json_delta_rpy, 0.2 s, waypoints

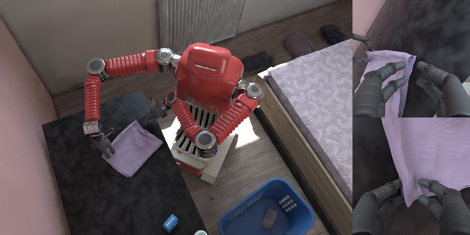R 575 -342 767, 6 17 -98, 31 93 18, 29, tips 19 -22 147, 18 22 147, -18 22 146, -18 -22 147. L 322 -247 787, 46 -58 -67, -83 -2 -56, 20, tips 19 18 147, 18 -18 147, -18 -18 147, -18 18 147. Camera 992 244 2355, -43 -19 -88, -43 90 2

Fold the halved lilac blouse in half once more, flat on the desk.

{"right": {"position": {"x": -0.7, "y": -1.3, "z": 0.5}, "rotation": {"roll": 1.7, "pitch": -0.4, "yaw": 0.0}, "grip": 0.14, "thumb": {"thumb_x": 0.0, "thumb_y": 5.6, "thumb_z": 0.0}, "index": {"index_x": 0.0, "index_y": -5.6, "index_z": 0.0}, "middle": {"middle_x": 0.0, "middle_y": -3.9, "middle_z": 0.0}, "ring": {"ring_x": 0.0, "ring_y": 4.8, "ring_z": 0.0}}, "left": {"position": {"x": -0.1, "y": 0.0, "z": 0.0}, "thumb": {"thumb_x": 0.0, "thumb_y": 0.3, "thumb_z": 0.5}, "index": {"index_x": 0.0, "index_y": 0.5, "index_z": 0.5}, "middle": {"middle_x": 0.0, "middle_y": 0.2, "middle_z": 0.1}, "ring": {"ring_x": 0.0, "ring_y": 0.6, "ring_z": 0.4}}}
